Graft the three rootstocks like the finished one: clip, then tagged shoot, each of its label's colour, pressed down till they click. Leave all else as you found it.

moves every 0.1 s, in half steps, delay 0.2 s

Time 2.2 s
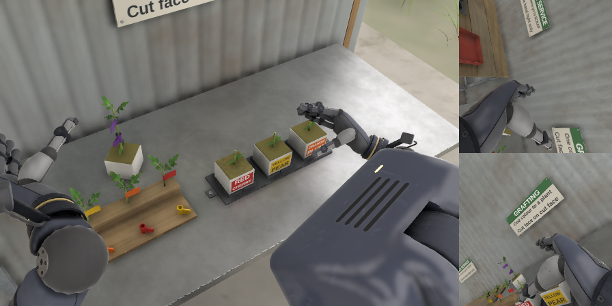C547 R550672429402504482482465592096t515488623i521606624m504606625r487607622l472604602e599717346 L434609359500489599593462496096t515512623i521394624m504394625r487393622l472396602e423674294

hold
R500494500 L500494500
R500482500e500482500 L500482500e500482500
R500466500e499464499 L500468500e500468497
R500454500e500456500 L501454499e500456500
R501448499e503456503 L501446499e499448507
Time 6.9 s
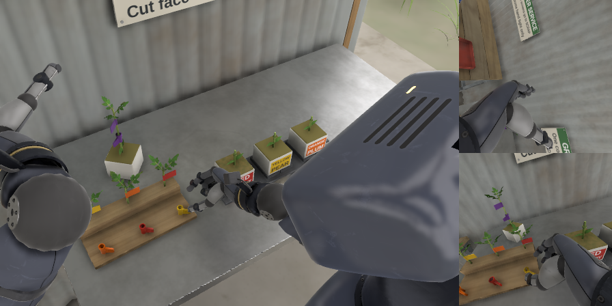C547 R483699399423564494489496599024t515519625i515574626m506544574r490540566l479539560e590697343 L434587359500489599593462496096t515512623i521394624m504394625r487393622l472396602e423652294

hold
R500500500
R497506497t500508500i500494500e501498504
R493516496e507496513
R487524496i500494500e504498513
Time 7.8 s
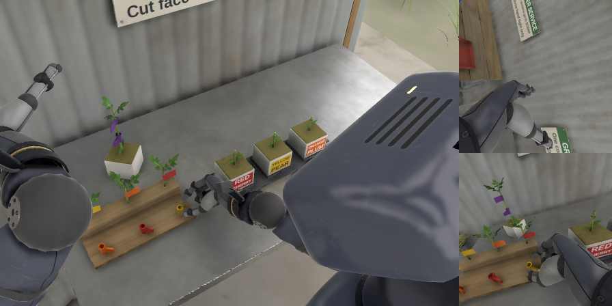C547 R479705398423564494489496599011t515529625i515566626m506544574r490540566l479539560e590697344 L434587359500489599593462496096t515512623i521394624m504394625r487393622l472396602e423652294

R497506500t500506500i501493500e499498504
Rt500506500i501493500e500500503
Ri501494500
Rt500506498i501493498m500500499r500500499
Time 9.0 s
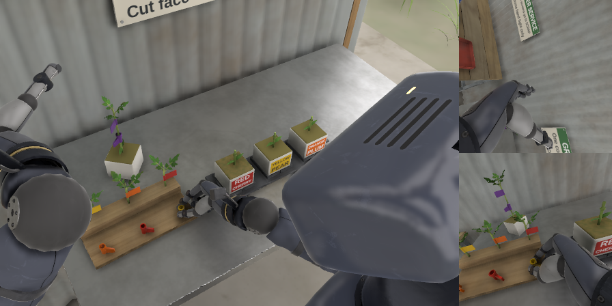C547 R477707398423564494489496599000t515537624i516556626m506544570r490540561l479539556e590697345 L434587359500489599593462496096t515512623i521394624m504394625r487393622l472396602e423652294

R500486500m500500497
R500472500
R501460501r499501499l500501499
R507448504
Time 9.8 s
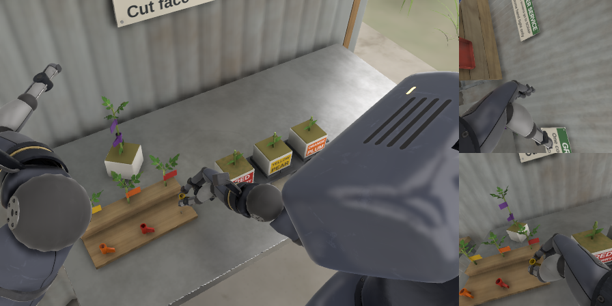C547 R480695399423564494489496599000t515537625i516557626m506544565r490541558l478541553e589696349 L434587359500489599593462496096t515512623i521394624m504394625r487393622l472396602e423652294

R570440546500512500500e532484530
R574450550500514500500e536484526
R579460552500516500500e542484520
R581470555500518500500e544484516
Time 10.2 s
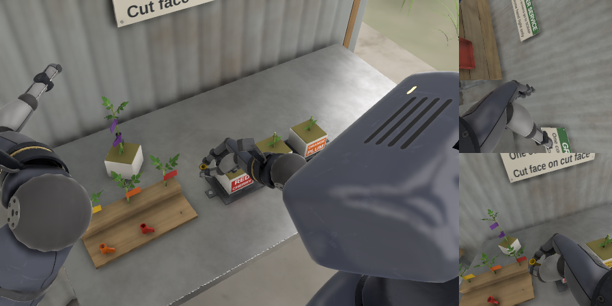C547 R493680408423564500496496600000t515537625i516557626m506544565r490541558l478541552e595692357 L434587359500489599593462496096t515512623i521394624m504394625r487393622l472396602e423652294

R581478558500516500500
R581486560500516500500
R580496562500514500500
R577506562500512500500
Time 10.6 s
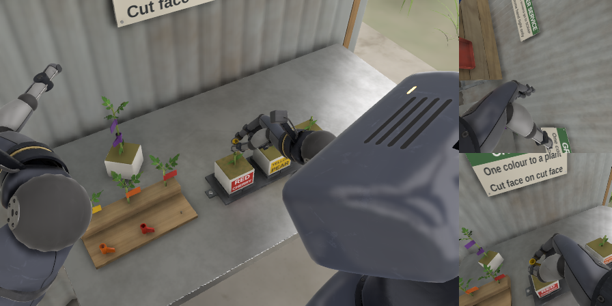C547 R513672422424564510510496599000t515537625i516557626m506544565r490541558l478541552e608688361 L434587359500489599593462496096t515512623i521394624m504394625r487393622l472396602e423652294

R569514556501510499500e548482495
R557520547501508499500e541484493
R541524533500504500500
R522526520
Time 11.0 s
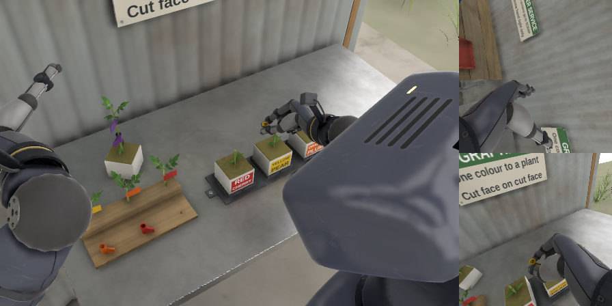C547 R527673433425564516517496598000t515537625i516557626m506544565r490541558l478541552e616685360 L434587359500489599593462496096t515512623i521394624m504394625r487393622l472396602e423652294

R510518510
hold
hold
Rt502508498r500501500
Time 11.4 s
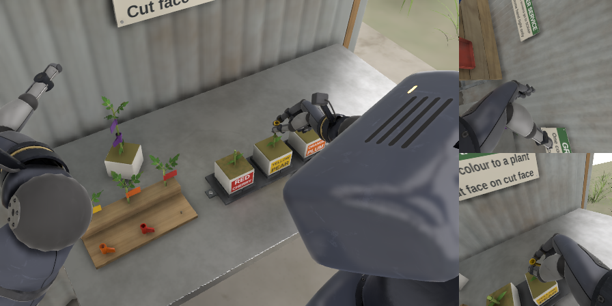C547 R533678439425564517519496598000t515537625i516557626m506544565r490541558l478541552e620684358 L434587359500489599593462496096t515512623i521394624m504394625r487393622l472396602e423652294

hold
R499500499496500499500
R497504497493500496500
R499508499493500496500
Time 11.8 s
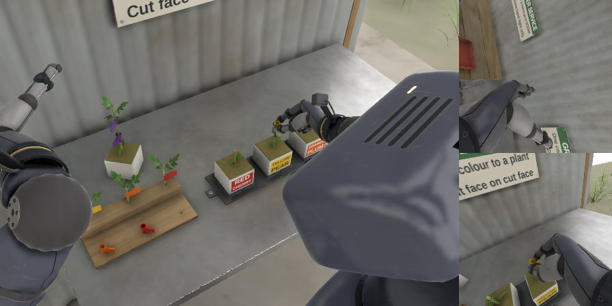C547 R533678439425564517519496598000t516537625i516557626m506544565r490542558l478541552e620684358 L434587359500489599593462496096t515512623i521394624m504394625r487393622l472396602e423652294

R499510499
R500510500
R501512499
R501514499
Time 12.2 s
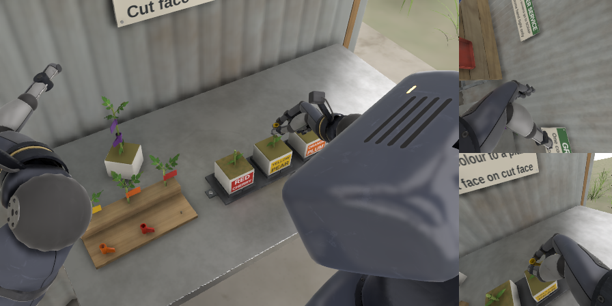C547 R533680438427567514519500598000t516537625i516557626m506544565r490542558l479541552e619683360 L434587359500489599593462496096t515512623i521394624m504394625r487393622l472396602e423652294

R500514500
R499512499t501508497i501490497
Rt501510496i502488496m500501499r500501499
Rt501508497i502490497
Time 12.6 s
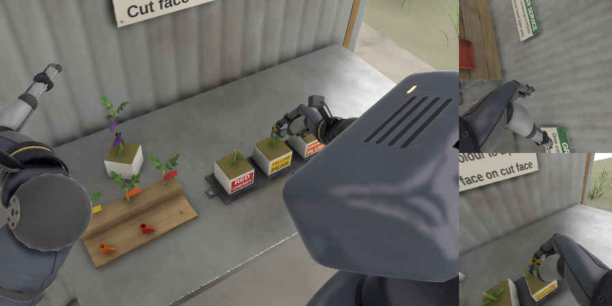C547 R533682438427566514519500598000t516538625i516557626m506544565r490542558l479541552e619684358 L434587359500489599593462496096t515512623i521394624m504394625r487393622l472396602e423652294

R501500499t501509497i502488496m500501499l500501499
Rt500507498i501490497m500500499r500500499
Rt500503499i500496499l500500499
R500498500t500499500i500501500m500500501r500500501l500499501
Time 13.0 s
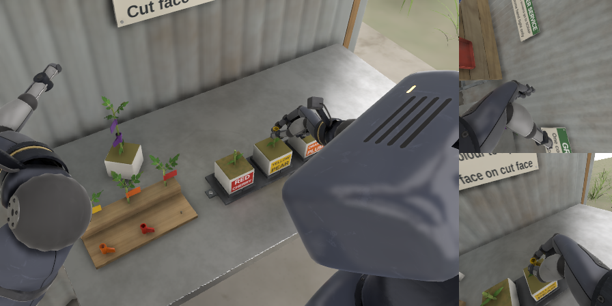C547 R533683438427566514519500598000t516538624i516557626m506545564r490543557l478542552e619684358 L434587359500489599593462496096t515512623i521394624m504394625r487393622l472396602e423652294

Rt500498500i500502500m500500501r500500501
R500498500t500497500i500503500
R500486500t500496500i499504500
R499474499t500492500i499508499m500498503r500500502l501500502
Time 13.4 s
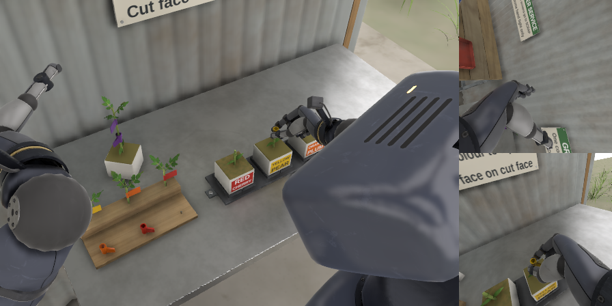C547 R533683438427567514519500598001t516536624i516559626m506545565r490543558l478541552e619684358 L434587359500489599593462496096t515512623i521394624m504394625r487393622l472396602e423652294

R500466500t500494500i499506499m500500504r500500503l500500502
R501468499i499503499m500499507r500498506l501497503
R500478492r500499504l501498503
R499492484t499499500i500499500m500499505l501499503
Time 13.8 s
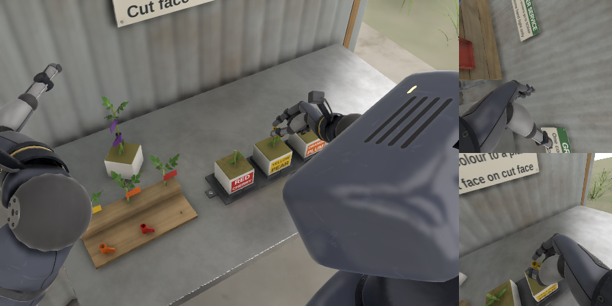C547 R533678438427567514519500598010t516530624i515565625m506544567r490543559l478541554e619683360 L434587359500489599593462496096t515512623i521394624m504394625r487393622l472396602e423652294

R497502480m500500502r500500502l500500502
R497508480m500500502r500499503l500500502
R499506487
Rl500500501
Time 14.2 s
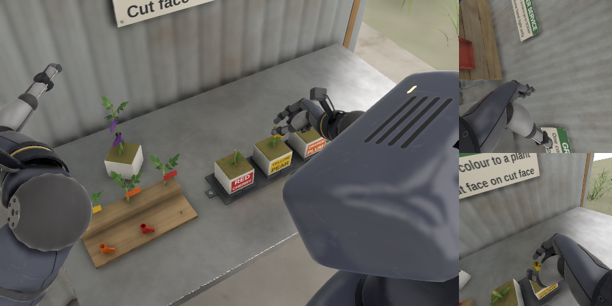C547 R532676435427567514519500598011t515528624i515566625m507543573r490541564l479539558e619684359 L434587359500489599593462496096t515512623i521394624m504394625r487393622l472396602e423652294

Rl500500501
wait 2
R500504497
R500508497
R499510499
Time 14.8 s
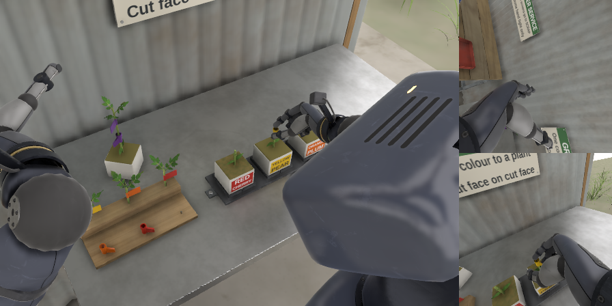C547 R532676434427566514519500598011t515528624i515566625m507543574r490540566l478539559e619684359 L434587359500489599593462496096t515512623i521394624m504394625r487393622l472396602e423652294

R500510500
R500510500
R500512500
R499514501
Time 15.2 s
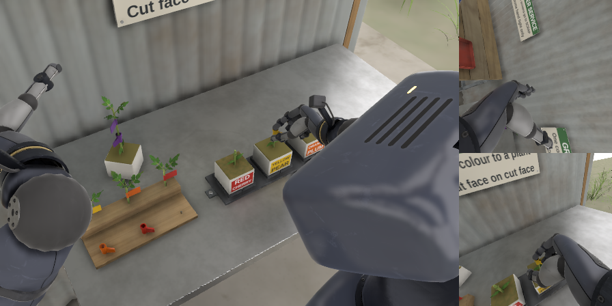C547 R532678434427566514519500598011t515528624i515565625m507543574r490540566l478539559e619684357 L434587359500489599593462496096t515512623i521394624m504394625r487393622l472396602e423652294

R499518501i499500500
R497522500
R497524500e506500497
R497528500i498501501
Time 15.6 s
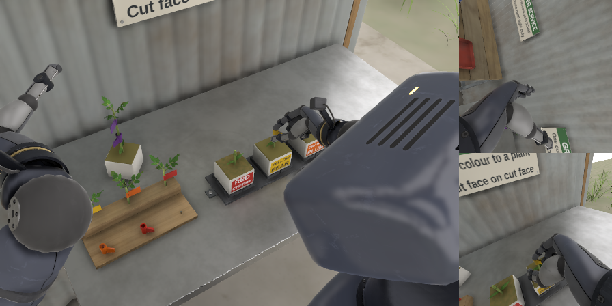C547 R533679434426566515519499598011t515528624i516564625m507543574r490540566l478539559e620685357 L434587358500489599593462496096t515512623i521394624m504394625r487393622l472396602e423652294

R497532500i497502501
R497536500
R496538501
R496540501i496503501
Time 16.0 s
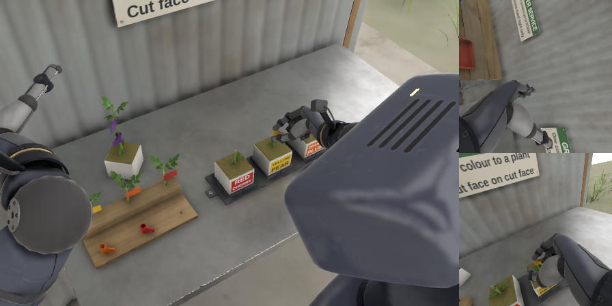C547 R533679434426565517519497598010t515528624i517563625m507543574r490540566l478539559e620684356 L435587358500489599593462496096t515512623i521394624m504394625r487393622l472396602e423652294

Ri496504501
R499504507500500500500
Ri495505501
hold
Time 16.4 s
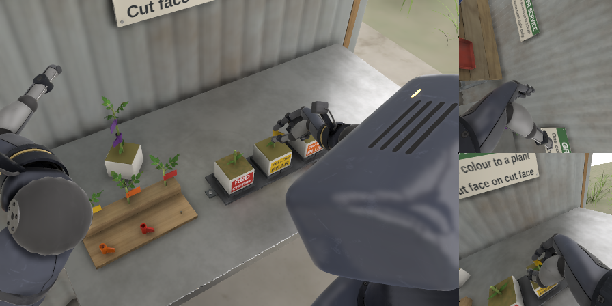C547 R533679434425564517519496598010t515528624i517563625m507543574r490540566l478539559e621685356 L435587358500489599593462496096t515512623i521394624m504394625r487393622l472396602e423652294

R499506501i496508501
Ri496509501
Ri496509500
Rt500501500
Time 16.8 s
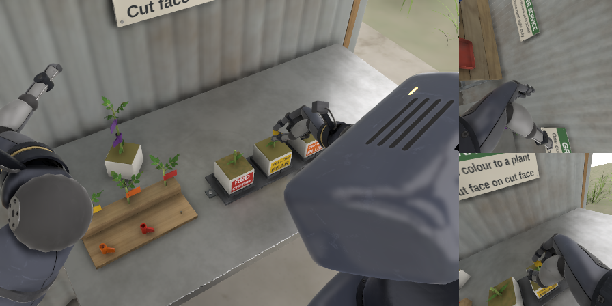C547 R533679434425564518519495598010t515528624i515562625m507543574r490540566l478539559e621685355 L434587358500489599593462496096t515512623i521394624m504394625r487393622l472396602e423652294

R494496500494500497500t500492500i495518500
R492478491489498494500i495521500
R481474471490494496500i496519499
R465488444496490499500i499506500
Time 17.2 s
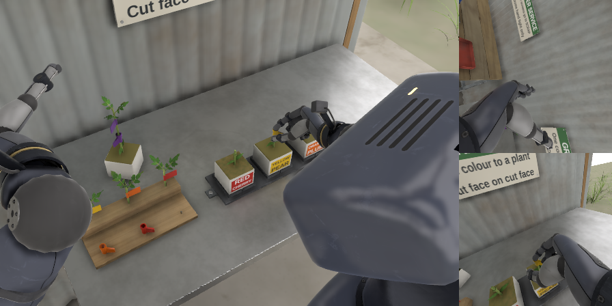C547 R532678434426565516519498598016t515525625i514570625m507543574r490540566l478539559e620684358 L434587359500489599593462496096t515512623i521394624m504394625r487393622l472396602e423652294

R453504423501486501500i501494500e489514480
R446514419501484501500i502491501e489516474
R440520424501482501500i502493500e483516477
R434524433503480503500i501496500
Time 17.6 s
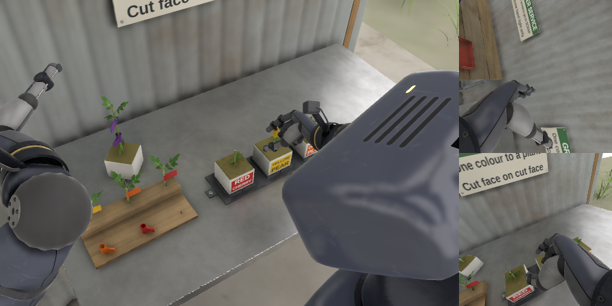C547 R525676423426567509513500599027t515520624i513581625m507543574r490540566l478539559e618686357 L434587359500489599593462496096t515512623i521394624m504394625r487393622l472396602e423652294

R430528437501478501500
R427528440500478503500
R424528445500480503500
R421528448501482501500
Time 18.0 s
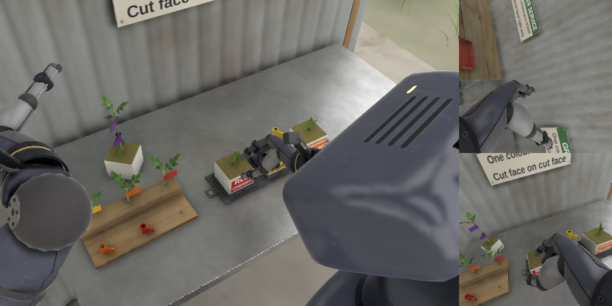C547 R511681407425566499498499600024t515520624i515574625m507543574r490540566l478539559e613689352 L434587359500489599593462496096t515512623i521394624m504394625r487393622l472396602e423652294

R419530454501484501500
R416532459501488501500e444516491
R414532464501492501500
R413532468e431512486
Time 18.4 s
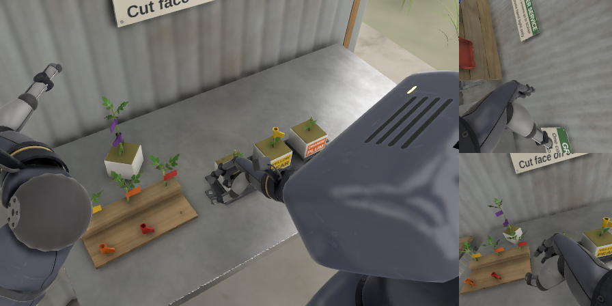C547 R492688394425565488483498599024t515520624i515574625m507543574r490540566l478539559e599694349 L434587359500489599593462496096t515512623i521394624m504394625r487393622l472396602e423652294

R417530475e441504505
R425528481e452494528
R439524489e464490535
R455520494e473488532
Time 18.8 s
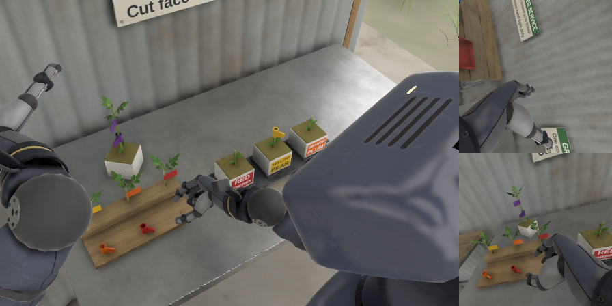C547 R475695388425564487481497598024t515520624i515574625m507543574r490540566l478539559e588696348 L434587359500489599593462496096t515512623i521394624m504394625r487393622l472396602e423652294

R472512497e483492522
Re493496510
hold
R503500500
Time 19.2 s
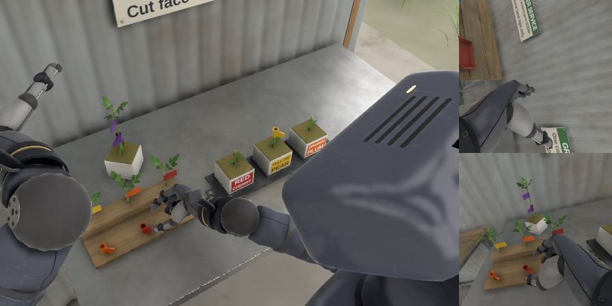C547 R464699387425564487481497598024t515520624i515574625m507543574r490540566l478539559e582694355 L434587359500489599593462496096t515512623i521394624m504394625r487393622l472396602e423652294

hold
hold
R490512498t500505500i500495500e497496508
R480524497501502501500e494494517
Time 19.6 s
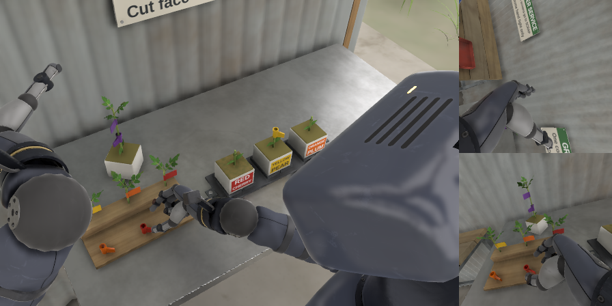C547 R464699387425564487481497598024t515520624i515574625m507543574r490540566l478539559e582694355 L434587359500489599593462496096t515512623i521394624m504394625r487393622l472396602e423652294

R477530497i500495500
R479530496t500504500i500495500
R483524494t500504500i500495500
R487518496t500504500i500495500
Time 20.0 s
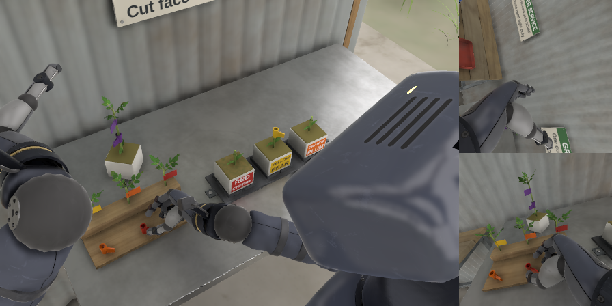C547 R461703386424564488482497598017t515524624i515570625m507543574r490540566l478539559e580693356 L434587359500489599593462496096t515512623i521394624m504394625r487393622l472396602e423652294

R493510499t500505500i500495500
Rt500505500i500495500
Rt500505500i501495500
Rt500505500i501495500
